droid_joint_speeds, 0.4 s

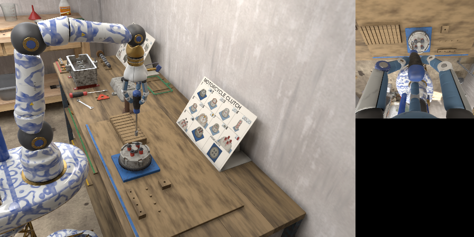R joints 2 1 -5 98 1 79 122, 433 -43 342, 2 2 -100, -64 -77 -3, 28, tips 0 -21 147, 20 12 150, -18 11 149. Torso joints 534. Base. Camera -36 -923 919, 51 66 -56, 82 -57 7

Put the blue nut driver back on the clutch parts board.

[-0.08, 0.22, 0.12, -0.22, 0.16, -0.01, -0.52, 0.91, 0.000, 0.000, 0.000, 0.000, 0.000, 0.000, 0.000, 0.000, 0.000, 0.000, 0.000, 0.000, 0.000]
